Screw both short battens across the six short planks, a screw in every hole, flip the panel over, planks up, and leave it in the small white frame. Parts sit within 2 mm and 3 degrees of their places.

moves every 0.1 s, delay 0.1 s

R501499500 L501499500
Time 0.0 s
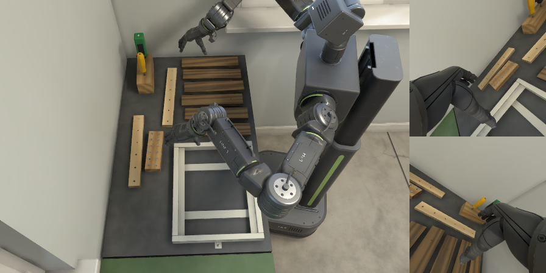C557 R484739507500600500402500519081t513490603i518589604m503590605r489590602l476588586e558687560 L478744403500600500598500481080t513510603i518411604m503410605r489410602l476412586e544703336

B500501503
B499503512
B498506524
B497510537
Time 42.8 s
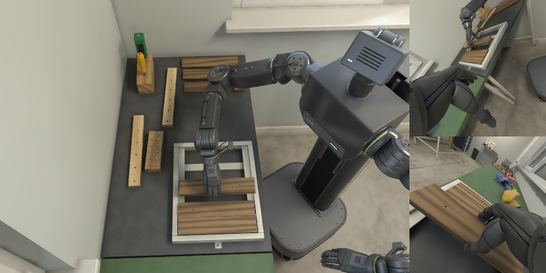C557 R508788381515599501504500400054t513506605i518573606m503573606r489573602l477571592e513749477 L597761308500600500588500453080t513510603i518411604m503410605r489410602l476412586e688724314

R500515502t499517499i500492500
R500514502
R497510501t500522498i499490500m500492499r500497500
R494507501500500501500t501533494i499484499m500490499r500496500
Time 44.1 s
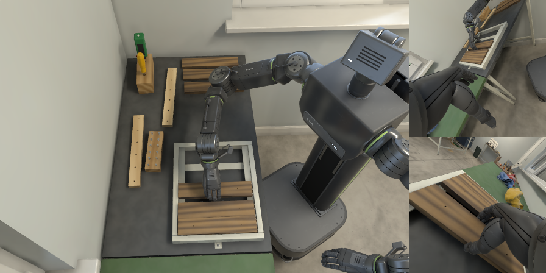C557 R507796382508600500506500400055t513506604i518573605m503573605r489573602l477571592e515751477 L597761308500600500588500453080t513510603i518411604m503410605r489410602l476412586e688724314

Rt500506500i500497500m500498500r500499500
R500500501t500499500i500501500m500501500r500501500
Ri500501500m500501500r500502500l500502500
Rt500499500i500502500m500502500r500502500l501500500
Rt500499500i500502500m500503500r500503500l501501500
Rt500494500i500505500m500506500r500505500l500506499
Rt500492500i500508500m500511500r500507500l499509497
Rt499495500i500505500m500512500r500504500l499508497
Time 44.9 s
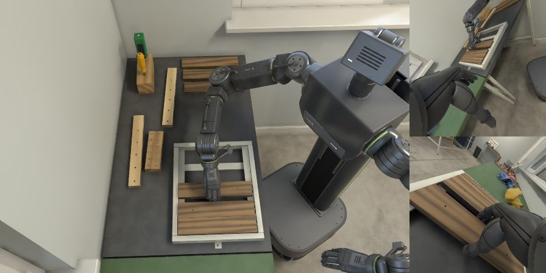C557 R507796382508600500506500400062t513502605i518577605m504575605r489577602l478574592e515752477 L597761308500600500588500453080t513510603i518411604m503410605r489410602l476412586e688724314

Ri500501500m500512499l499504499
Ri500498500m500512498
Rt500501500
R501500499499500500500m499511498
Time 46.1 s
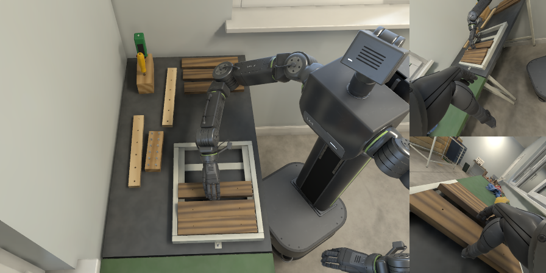C557 R507793381510597478504477403072t513498605i518581605m504583604r489581602l477579590e519753485 L597761308500600500588500453080t513510603i518411604m503410605r489410602l476412586e688724314

R498499481
R497500484i500505499m498518499r500505500
Ri499509499m498523499r500508499
Rt500501500i499512498m497526498r500511499
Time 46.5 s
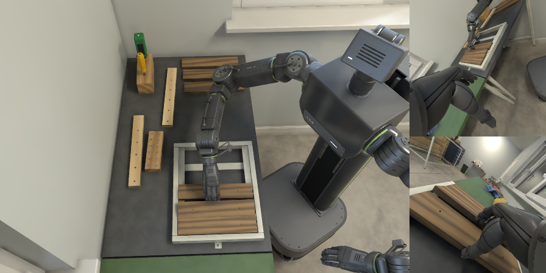C557 R507793379510597476503475403062t513497604i518572606m505571605r490573603l477579590e518755482 L597761309500600500588500453080t513510603i518411604m503410605r489410602l476412586e687724314

R497502489i499515498m496529497r500514499
Ri498517497m496532496r500515498
R497502489i498518497m495534495r500517498
Ri499509498m498515497r499508499
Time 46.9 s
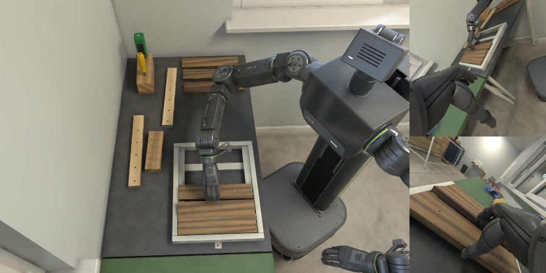C557 R506792378509596475503475403071t513497604i518578606m503584605r490579602l477579590e518755481 L598761309500600500588500453080t513510603i518411604m503410605r489410602l476412586e687724314

Ri501496501m502487503r500497501
Rt499506501i501493502m503480504r500494501
R501498502t498507501m502485502r500495501
R500490504t499506501
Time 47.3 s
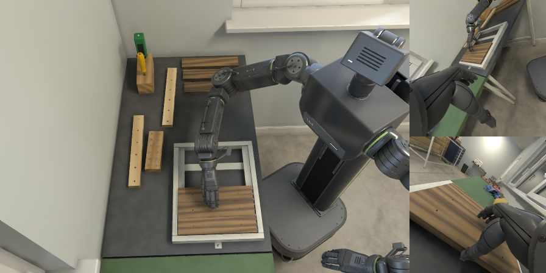C557 R506793375510597476503476403079t513495604i517583605m503588605r490584602l477579590e518755479 L597761307500600500588500453080t513510603i518411604m503410605r489410602l476412586e688724314

R500477508t499505501m500497500
R501469523501500500500t500505501m500499500
R501468540502500500500t500503501
R502476557503500500500t501498500
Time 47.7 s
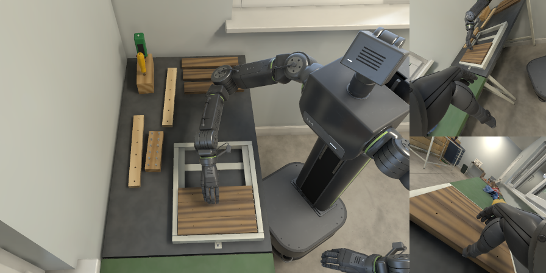C557 R506788377509597476503476403069t512500605i518581606m503581605r490582602l477580590e517753482 L597761307500600500588500453080t513510603i518411604m503410605r489410602l476412586e688724314

R501486567503499500500
R502494572504499500500
R502498573504499500500
R502500574504500500500
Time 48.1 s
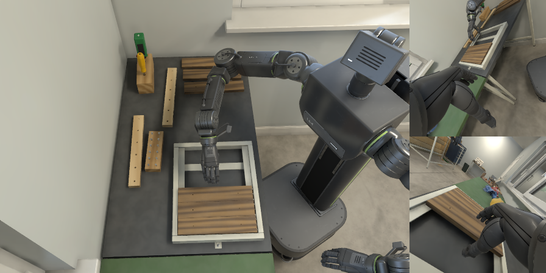C557 R506783396509597479503479402070t513499605i518581606m503581605r490582602l477580590e520744498 L597761308500600500588500453080t513510603i518411604m503410605r489410602l476412586e688724314

R502500574504500500500
R502500574504500500500
R502500574505499499500
R501500574505499499500
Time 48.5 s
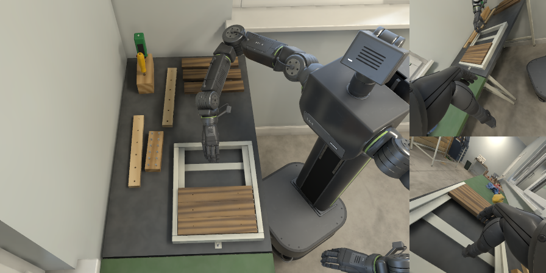C557 R506783419509598483503483402070t513498605i518581606m503581605r490582602l477580590e528729515 L597761308500600500588500453080t513510603i518411604m503410605r489410602l476412586e688724314

R501500574505499500500e527437522
R501500574504500500500e528442517
R501499574504500500500e530450514
R502499575504500500500
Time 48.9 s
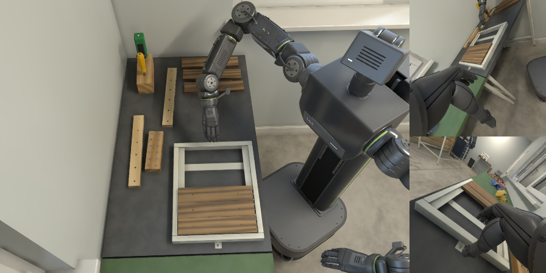C557 R507783441509599488504487401070t513498605i518581606m503581605r490582602l477580590e537709523 L597761308500600500588500453080t513510603i518411604m503410605r489410602l476412586e687724314

R502499575504500500500
R502499575504500500500
R501500575504500500500
R502500575505500500500e525487508
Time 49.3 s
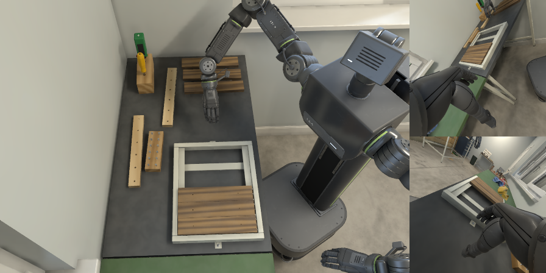C557 R507783464509599491504491401070t513498605i518581606m503581605r490582602l477580590e546697526 L597761308500600500588500453080t513510603i518411604m503410605r489410602l476412586e687724314

R502500575505500500500e526496510
R502501575505500500500e522501509
R502503575504499500500e519504508
R502509572504499500500e514510507
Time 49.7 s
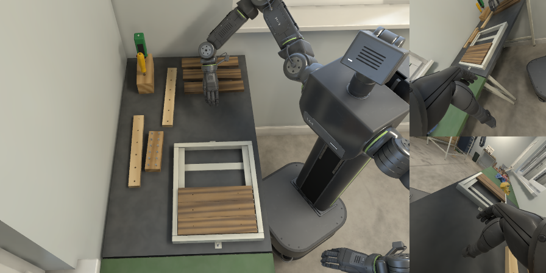C557 R507783487509600496504495400070t513498605i518581606m503581605r490582602l477580590e554695529 L597761308500600500588500453080t513510603i518411604m503410605r489410602l476412586e687724314

R502516569504499500500
R502521557
R502523544
R501518527
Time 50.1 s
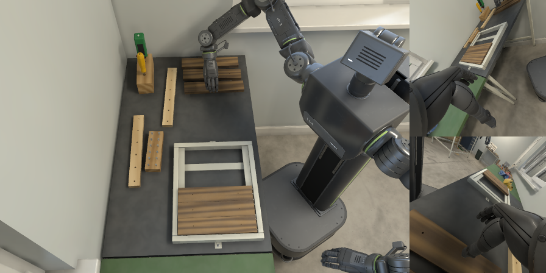C557 R507786508509600499505498400070t513498605i518581606m503581605r490582602l477580590e557698531 L597761308500600500588500453080t513510603i518411604m503410605r489410602l476412586e687724314

R501511514
R500505506
hold
hold
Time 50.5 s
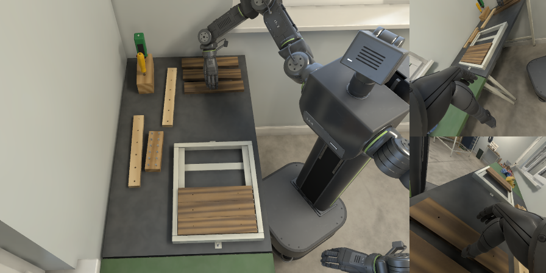C557 R508791515509600500505499400070t513498605i518581606m503581605r490582602l477580590e555701531 L597761308500600500588500453080t513510603i518411604m503410605r489410602l476412586e687724314

hold
hold
hold
R501500499
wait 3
R501511499
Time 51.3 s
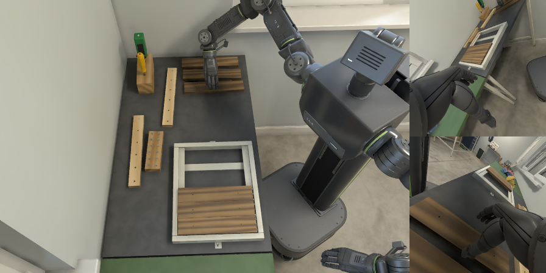C557 R508791515509600500505500400070t513498605i518581606m503581605r490582602l477580590e555701531 L597761308500600500588500453080t513510603i518411604m503410605r489410602l476412586e687724314

R501522499
R502529499
R502528499
R502520499
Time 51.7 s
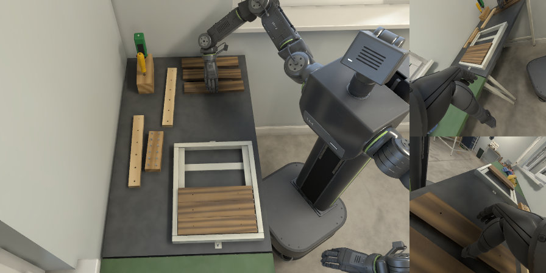C557 R508798515509600500505499400070t513498605i518581606m503581605r490582602l477580590e553703531 L597761308500600500588500453080t513510603i518411604m503410605r489410602l476412586e687724314

hold
hold
hold
hold
Rt500501500i500498500m500497501r500498500l500497501
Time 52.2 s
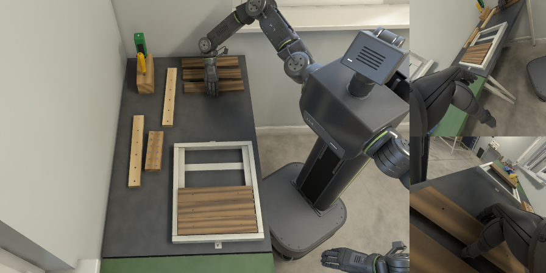C557 R508801514509600500505500400070t513498605i518581606m503581605r490582602l477580590e551706530 L597761308500600500588500453080t513510603i518411604m503410605r489410602l476412586e687724314

Rt500507500i500493500m500491501r500493500l500495502
Rt500510500i500489500m500489500r500489500l500494501
Rt500501500i500501500m500501499r500495500l499500500
Rt500509501i500499501m500502500
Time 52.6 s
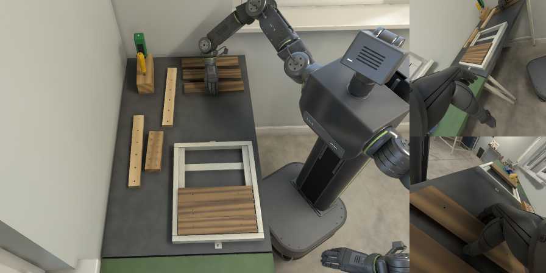C557 R508801514509600500505500400057t513504605i517573606m503573606r490573602l477573592e551706530 L597761308500600500588500453080t513510603i518411604m503410605r489410602l476412586e687724314

Rt501522499i500492500m500498499r500499500
Rt502531496i500485500m500493500r500496500
hold
R501497500t501529494i500482498m500490499l500496500
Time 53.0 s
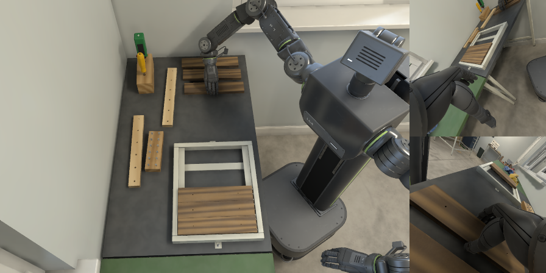C557 R508801514509600500505500400055t513508606i518575606m503575605r489575602l476576591e551706530 L597761308500600500588500453080t513510603i518411604m503410605r489410602l476412586e687724314

R501486500
R501471499
R501455491500501500500t501530494
R501445480
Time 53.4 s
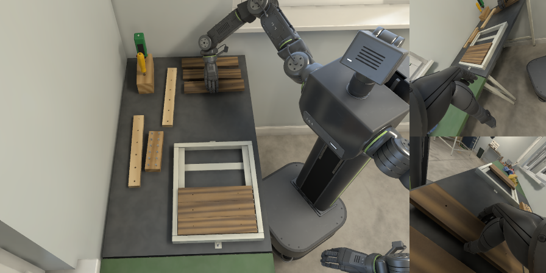C557 R508797514509600500505500400054t513508605i518574606m503574605r489574603l477572591e552704531 L597761308500600500588500453080t513510603i518411604m503410605r489410602l476412586e687724314

R500453461
R500467444500500499500
R500483430
R500493424500500498500
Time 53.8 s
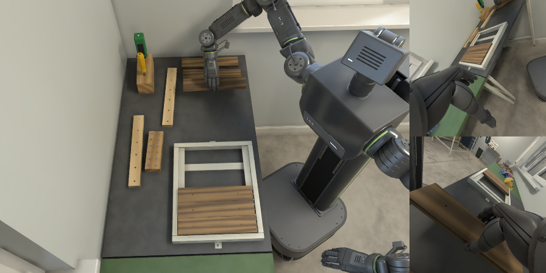C557 R508783502509600501505500400054t513508605i518574606m503574605r489574603l477572591e559697531 L597761308500600500588500453080t513510603i518411604m503410605r489410602l476412586e687724314

R500497422
R500499421
R500499421499501499500
R501500420
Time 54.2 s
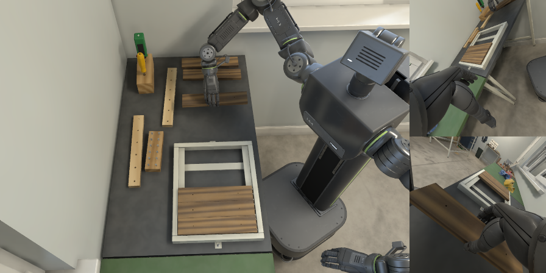C557 R508782479511599502505501400054t513508605i518574606m503574605r489574603l477572591e554697530 L597761308500600500588500453080t513510603i518411604m503410605r489410602l476412586e687724314

R501500420
R500500420499501499500
R500499420
R500499420t500530494i499483499
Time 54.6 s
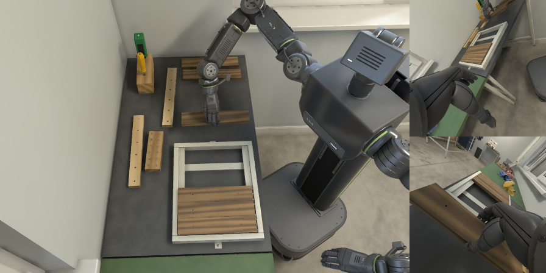C557 R508783454512599502504502400054t513508605i518574606m503574605r489574603l477572591e544704527 L597761308500600500588500453080t513510603i518411604m503410605r489410602l476412586e687724314

R500499420498501499500
R500499420
R500499420
R500501420499501499500
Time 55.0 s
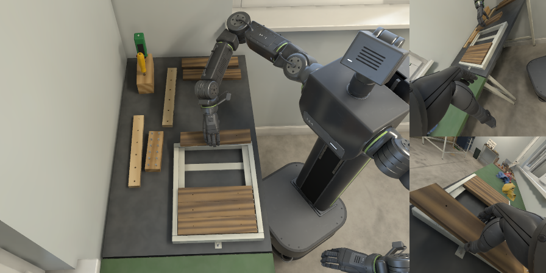C557 R508783430514599501504501400054t513508605i517574606m503574605r489574603l477572591e531720519 L597761308500600500588500453080t513510603i518411604m503410605r489410602l476412586e687724314

R500504422
R500508425
R501512437
R501514452
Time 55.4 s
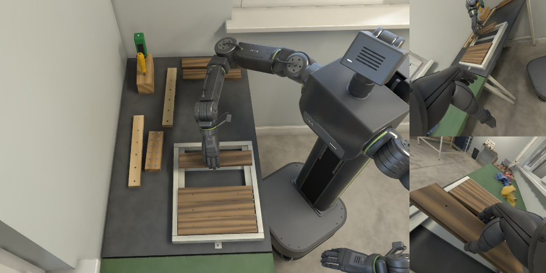C557 R507784406515599501503501400054t513508605i517574606m503574605r489574603l477572591e520737502 L597761308500600500588500453080t513510603i518411604m503410605r489410602l476412586e688724314

R501511471
R501507486
Rt499530494m501491499r501495499
hold
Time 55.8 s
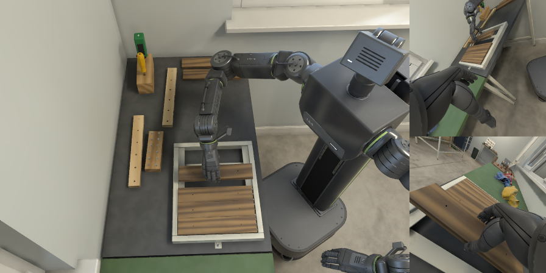C557 R507788396514599501503500400054t513508605i517574606m503574605r489574602l477572591e516744491 L597761308500600500588500453080t513510603i518411604m503410605r489410602l476412586e688724314

hold
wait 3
R501499502
hold
hold
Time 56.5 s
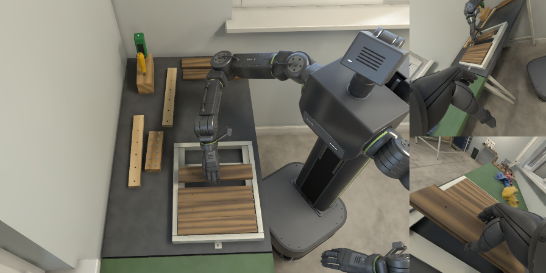C557 R508788396514599501503500400054t512508605i517574606m503574605r490574602l477572591e516744491 L597761308500600500588500453080t513510603i518411604m503410605r489410602l476412586e688724314

hold
hold
R502505503500499500500
R502511504501498500500
R502515504
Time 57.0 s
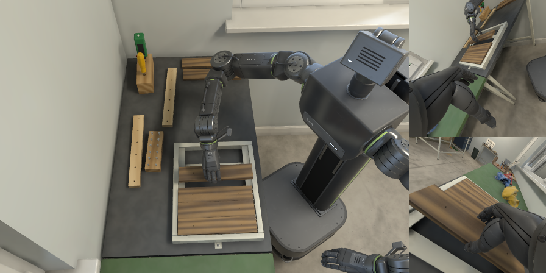C557 R508788396514599501503500400054t512508605i517574606m503574605r490574602l477572591e516744491 L597761308500600500588500453080t513510603i518411604m503410605r489410602l476412586e688724314

R501515503
R497510501t501530494i500483499r500494500
R494507501
R495507500500500503500
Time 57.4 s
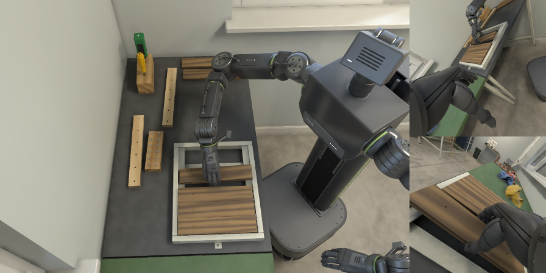C557 R508793397515599502505501400054t512508605i517574606m503574605r489574602l477572591e517745491 L597761308500600500588500453080t513510603i518411604m503410605r489410602l476412586e688724314

R498509501500500506500
R501508501500500506500
hold
hold
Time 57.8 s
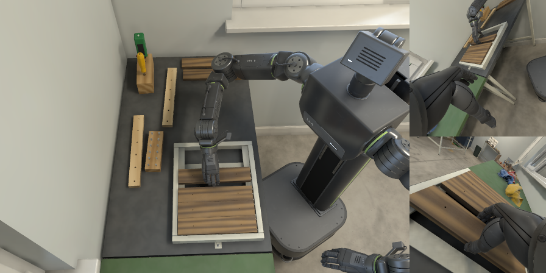C557 R507796397510600502505501400054t512508605i518574606m503574605r489574602l477572591e517746491 L597761308500600500588500453080t513510603i518411604m503410605r489410602l476412586e688724314

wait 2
Rt501523496i500487499m500493499r500496500
Rt500508500i500496500m500498500r500499500
Rt500499500i500501500m500501500r500501500l500501500
Rt500499500i500502500r500502500l500502500
Rt500499500i500502500m500502500r500502500l500502500
Rt500499500i500502500m500503500r500503500
Rt500494500i500505500m500506500r500505500l500503500
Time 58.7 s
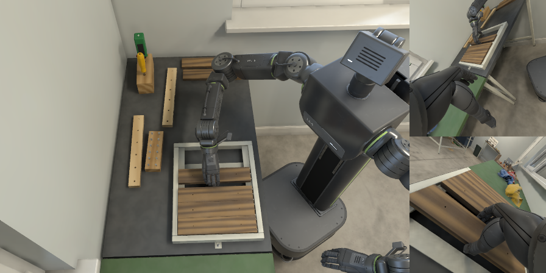C557 R507796397509600502505501400059t513505605i518577605m503576605r489577602l477574591e517746491 L597761308500600500588500453080t513510603i518411604m503410605r489410602l476412586e688724314

Rt500494500i500504500m500507500l500506498
Rm500507500
Rm500507500l500504498
Rt500499500
Rm500507499
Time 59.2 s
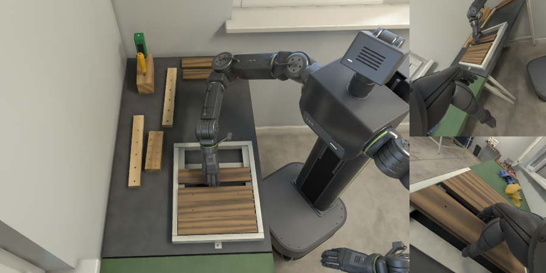C557 R507796397509600502504501400069t513498605i518581606m504579606r489581602l477579590e517746491 L597761308500600500588500453080t513510603i518411604m503410605r489410602l476412586e687724314

R501500500499500500500
R501498501493500500500m500507499
R500495502486500500500
R500493503480501499500m500506499l500502499
R500492503479501499500
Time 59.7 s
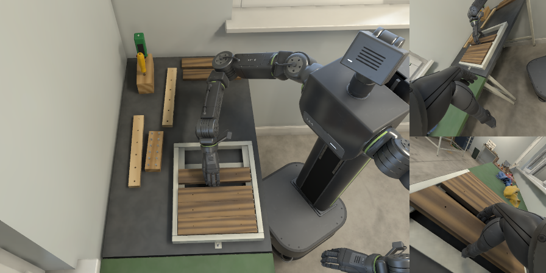C557 R507795397509600496505496400072t512498605i518581605m504583605r489581602l477580590e518746493 L597761308500600500588500453080t513510603i518411604m503410605r489410602l476412586e688724314

R500494497484501499500m500499500
R500496489m500495501
R500498483
R500499481m500497500e494505485
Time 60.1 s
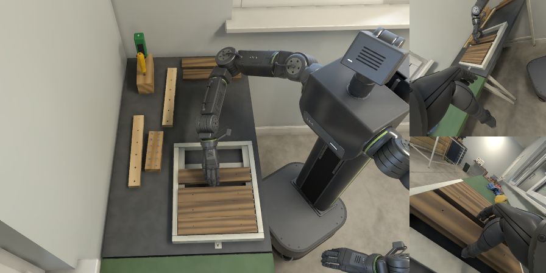C557 R507793396510597478504477403072t512498605i518581605m504584605r489581602l477579590e521746498 L597761308500600500588500453080t513510603i518411604m503410605r489410602l476412586e688724314

R498499485
R497499491t500501499
R498499496
hold
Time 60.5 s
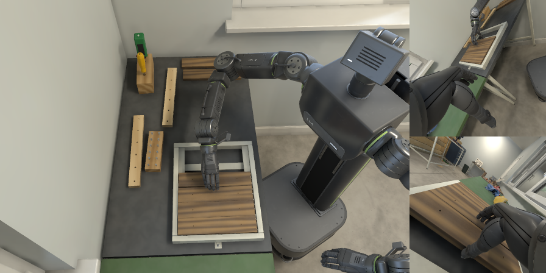C557 R506793391510597477503476403071t513497604i518581605m504581605r489581602l477580590e519748494 L597761308500600500588500453080t513510603i518411604m503410605r489410602l476412586e688724314

hold
Rt499502500
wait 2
R500494504t499502501
R500489506
R500489506
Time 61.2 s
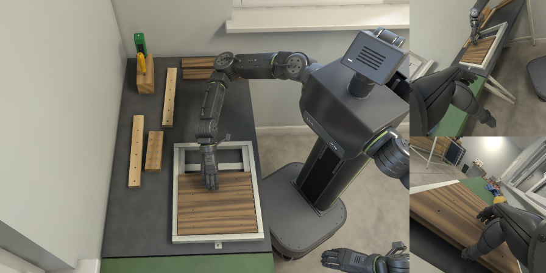C557 R506792391510597477503476403071t512497604i518581605m504581605r489581602l477580590e519748494 L597761308500600500588500453080t513510603i518411604m503410605r489410602l476412586e688724314

hold
Rt500499500
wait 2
R501497501 L501497501
R501490501e500491501 L501491501e499493499
